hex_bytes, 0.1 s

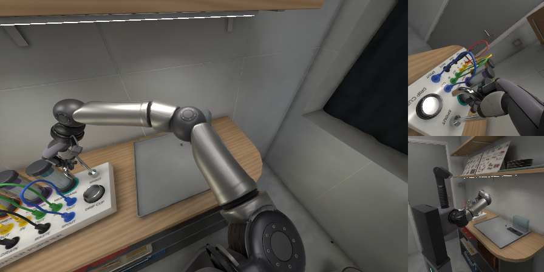R -426 372 246, -4 100 2, -95 -3 -32, 0, tips 13 42 101, 20 41 105, 4 34 100, -8 37 46. Base. Head -43 45. Camera 1412, 0 70 71, 100 0 0

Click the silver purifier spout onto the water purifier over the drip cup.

8197FE7AA800800800FFF800800800800800800800800800800800800800800800800800
